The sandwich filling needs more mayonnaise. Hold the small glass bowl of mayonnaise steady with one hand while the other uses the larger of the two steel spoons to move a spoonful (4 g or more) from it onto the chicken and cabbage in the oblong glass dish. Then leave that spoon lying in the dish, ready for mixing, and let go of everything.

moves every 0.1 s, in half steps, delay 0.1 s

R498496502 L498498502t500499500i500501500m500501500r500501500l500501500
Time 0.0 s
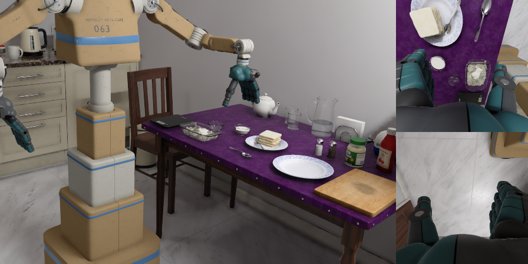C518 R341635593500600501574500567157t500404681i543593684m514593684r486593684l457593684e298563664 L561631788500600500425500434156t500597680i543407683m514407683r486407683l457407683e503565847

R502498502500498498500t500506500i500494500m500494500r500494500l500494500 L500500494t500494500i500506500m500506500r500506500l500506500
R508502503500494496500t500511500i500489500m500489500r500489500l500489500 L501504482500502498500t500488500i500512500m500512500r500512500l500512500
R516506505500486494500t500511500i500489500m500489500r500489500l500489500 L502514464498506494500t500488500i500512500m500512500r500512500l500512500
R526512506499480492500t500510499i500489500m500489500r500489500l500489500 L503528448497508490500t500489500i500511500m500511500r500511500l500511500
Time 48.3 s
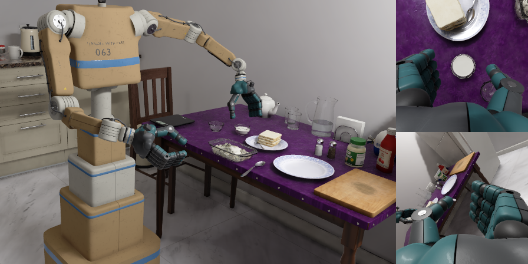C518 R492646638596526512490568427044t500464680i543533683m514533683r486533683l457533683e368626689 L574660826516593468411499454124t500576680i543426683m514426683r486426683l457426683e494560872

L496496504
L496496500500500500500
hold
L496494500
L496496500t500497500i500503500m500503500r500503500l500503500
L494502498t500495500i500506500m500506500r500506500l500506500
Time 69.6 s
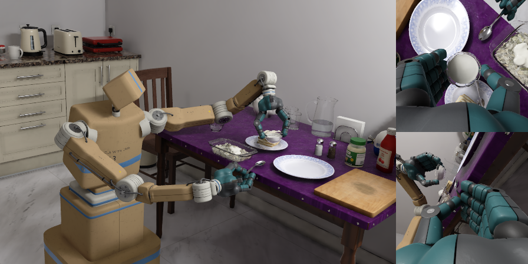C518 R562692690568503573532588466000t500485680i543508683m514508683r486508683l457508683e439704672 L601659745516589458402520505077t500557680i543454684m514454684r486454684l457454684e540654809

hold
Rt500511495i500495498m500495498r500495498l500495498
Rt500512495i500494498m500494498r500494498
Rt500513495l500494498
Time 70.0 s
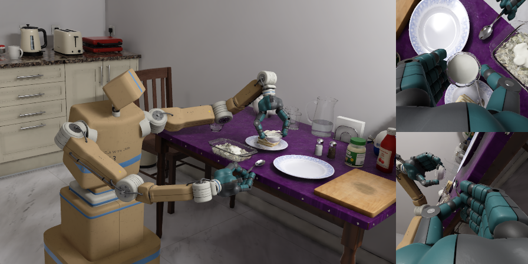C518 R562692690568503573533588466000t500488678i543506682m514506682r486506682l457506682e439704672 L601659745516589458402520505077t500557680i543454684m514454684r486454684l457454684e540654809

Rt500513494
hold
Rt500508497i500497499m500497499r500496499l500497499
Rt500506498r500497499
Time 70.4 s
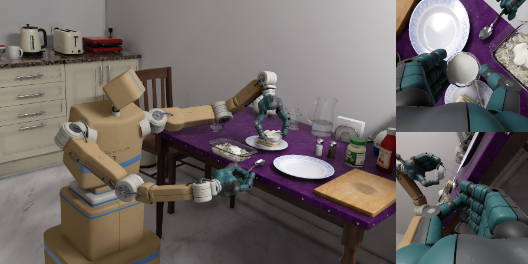C518 R562692690568503573533588466000t500489678i543505682m514505682r486505682l457505682e439704672 L601659745516589458402520505077t500557680i543454684m514454684r486454684l457454684e540654809

hold
R496494502
R496490502
R494482500
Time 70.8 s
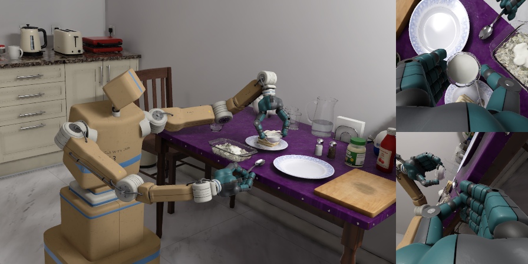C518 R562692690568503573533588466000t500488678i543506683m514506683r486506683l457506683e439704671 L601659745516589458402520505077t500557680i543454684m514454684r486454684l457454684e540654809

R492474499
R488466495
R481458489
R477454486
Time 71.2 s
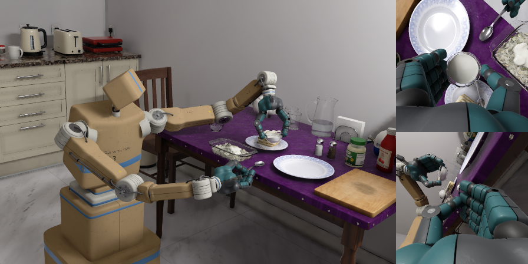C518 R561688689568504573532588466000t500488679i543505683m514505683r486506683l457505683e439704671 L601659745516589458402520505077t500557680i543454684m514454684r486454684l457454684e540654809

R477456486
R479466487
R483474491t500510496i500496498m500496498r500495498l500496498
R490484495t500513495i500495498m500495498r500494498l500495498
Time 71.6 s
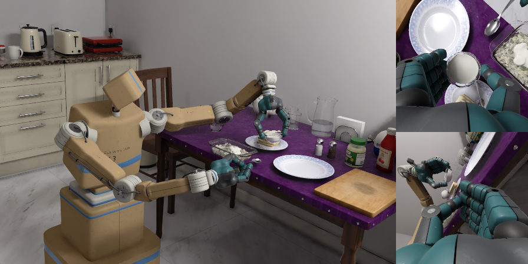C518 R557680686568504573532588465000t500488679i543505683m514505683r486505683l457505683e438703668 L601659745516589458402520505077t500557680i543454684m514454684r486454684l457454684e540654809

Rt500515493i500494497m500494497r500493497l500494497
Rt500517492i500493497m500493497r500492496l500493497
Rt500519490i500492496m500492496r500491495l500492496
R494496500502500500500t500519490i500491496m500491496r500490496l500491496
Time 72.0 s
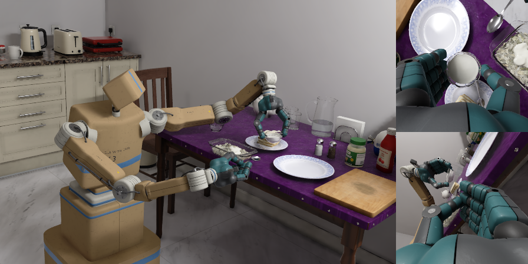C518 R556678685568504573532588466000t500489678i543505682m514505682r486505682l457505682e438703667 L601659745516589458402520505077t500557680i543454684m514454684r486454684l457454684e540654809

Rt500519490r500490495
hold
R496494502
hold
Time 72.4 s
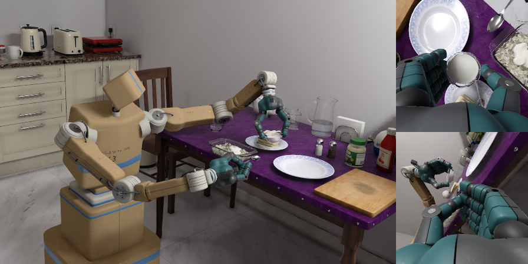C518 R556678685568503573532589466000t500490678i543505682m514505682r486505682l457505682e437703667 L601659745516589458402520505077t500557680i543454684m514454684r486454684l457454684e540654809

R496492504
hold
hold
hold
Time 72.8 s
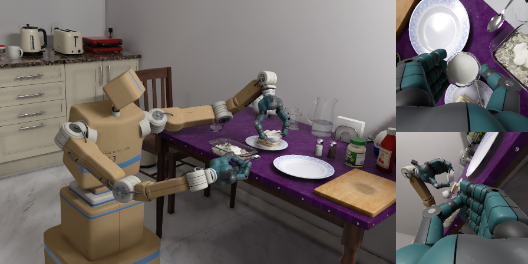C518 R556678685568503573532589466000t500490678i543505682m514505682r486505682l457505682e438703667 L601659745516589458402520505077t500557680i543454684m514454684r486454684l457454684e540654809

R492492495498502498500
R485488487498504496500
R476482476496506494500
R470476468494508494500 L494496500
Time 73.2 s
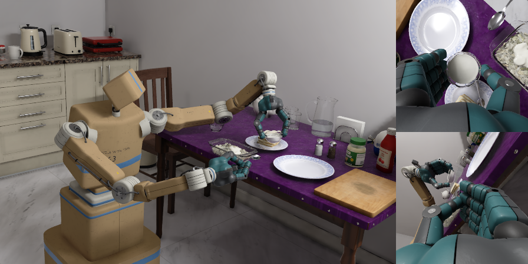C518 R555677684569503572533588465000t500490678i543505682m514505682r486505682l457505682e437704666 L601659745516589458402520505077t500557680i543454684m514454684r486454684l457454684e540654809

R461470459493512492500 L496496494
R457466453493514490500 L499496484
R456466447491514491500 L502496468500504498500
R458466449491514491500 L503496456502506498500
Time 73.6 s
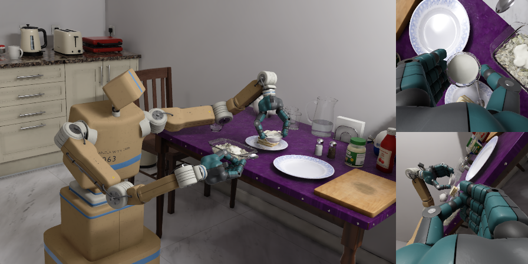C518 R548672675575503566533584457000t500490678i543505682m514505682r486505682l457505682e431709662 L601659744516589458402520504077t500557680i543454684m514454684r486454684l457454684e541655807

R459466451491514489500 L502496444502506500500
R457466451491514489500 L502496434502506498500
R456466449491514491500 L497498430500508496500
R457466451491514491500 L495500432500508496500
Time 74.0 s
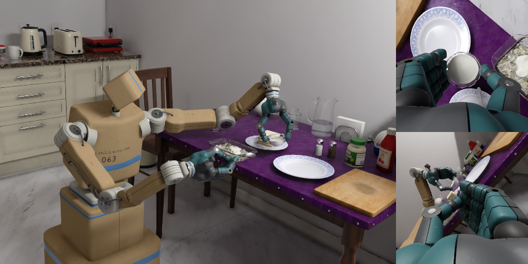C518 R540665663582502557534578448000t500490678i543505682m514505682r486505682l457505682e424712656 L603659732515590458402520509077t500557680i543454684m514454684r486454684l457454684e544657792

R459466453491512491500 L494500446500506498500
R465470458493512490500 L494496470
R478480475
hold
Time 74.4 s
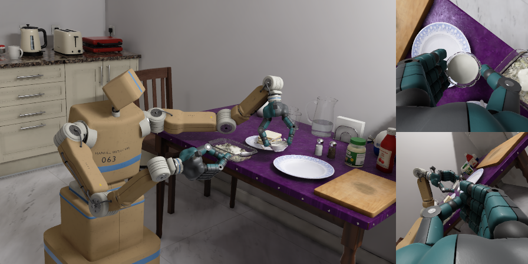C518 R532659652588500548533572439000t500490678i543505682m514505682r486505682l457505682e416713649 L603660720513590458403521514077t500557680i543454684m514454684r486454684l457454684e544658781

R498496500500500498500
hold
hold
hold
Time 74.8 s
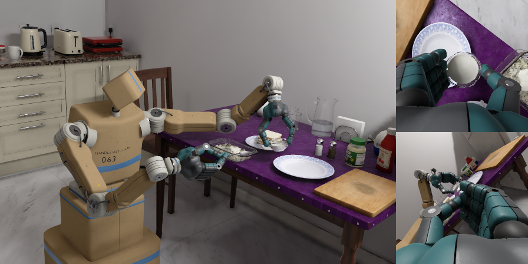C518 R531658651588499547533572439000t500490678i543505682m514505682r486505682l457505682e415713649 L603660720514590458403521514077t500557680i543454684m514454684r486454684l457454684e544658782

Rr500489495
L496496502
R498498500
R498498500
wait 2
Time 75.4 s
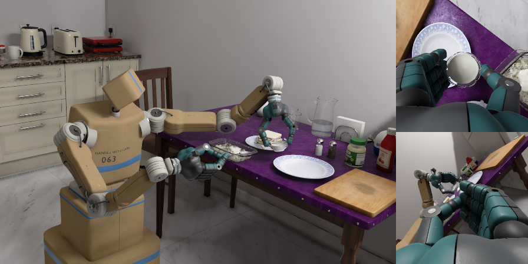C518 R531659651588499547533572439000t500490678i543505682m514505682r486505682l457505682e415713649 L603660720514590458403521514077t500557680i543454684m514454684r486454684l457454684e544658782

R496496500 L498494494498500498500
R494494496498502500500 L501492484496500498500
R491492493498504498500 L504492470496502498500
R489492493 L503492456494502496500
R487492491498504496500 L502492444494504496500
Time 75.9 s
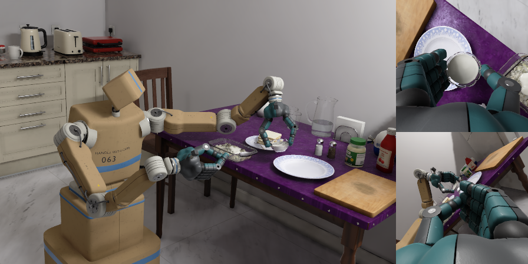C518 R531658650589500546533571438000t500490678i543505682m514505682r486505682l457505682e415713648 L604660717514589456403522514077t500557680i543454684m514454684r486454684l457454684e544658779

R487488489498504496500 L502492438494504496500
R485488487498506496500 L495494432496506496500
R485490487496506496500 L489496433498506498500
R487490487496506496500 L481496433500508498500
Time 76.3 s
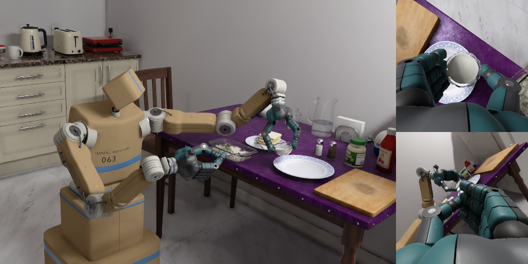C518 R529657648590498543532569435000t500490678i543505682m514505682r486505682l457505682e413714647 L605659703514586452404525516077t500557680i543454684m514454684r486454684l457454684e543656769

R487490487498504496500 L476496435502508498500
R487490489498504496500 L472498438504508500500
R487490489498506496500 L470498438504510500500
R487490487496506496500 L464498438506510500500
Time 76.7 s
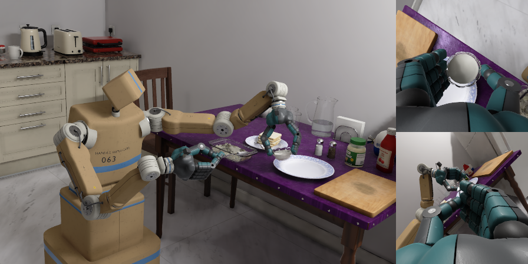C518 R526656645592497540531567433000t500490678i543505682m514505682r486505682l457505682e410714645 L601660689511587453406524522077t500557680i543454684m514454684r486454684l457454684e540653757

R487490487496504496500 L460496441506510498500
R491488491498504498500 L456496443508510497500
R498488496498504498500 L456496447508512497500
R510488501498504498500 L457494455506510500500
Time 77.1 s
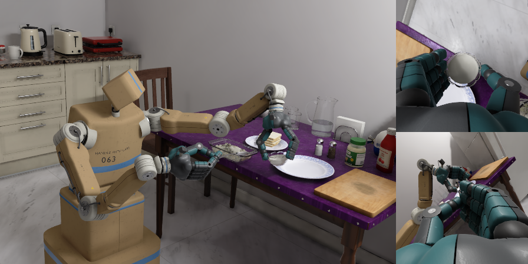C518 R525655642593496536530565430000t500490678i543505682m514505682r486505682l457505682e408714644 L594660676508590456408523531077t500557680i543454684m514454684r486454684l457454684e535650745

R523490509t500518491r500488494 L461494462506508498500
R535488516498502502500 L470496474506506498500
R541490517 L479496483
R541488519498500502500 L486496495500502500500
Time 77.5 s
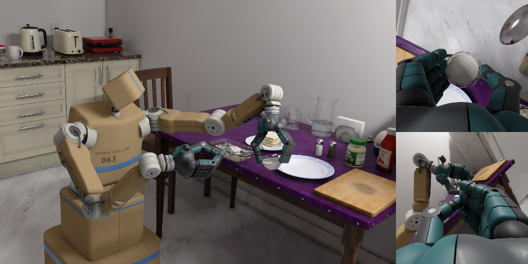C518 R530653643594497534528564428000t500490678i543505682m514505682r486505682l457505682e413713646 L587660667506592461410523538077t500557680i543454684m514454684r486454684l457454684e531646737

R539490517498500504500
R539488517498502504500
R537490516
R533490514500502502500
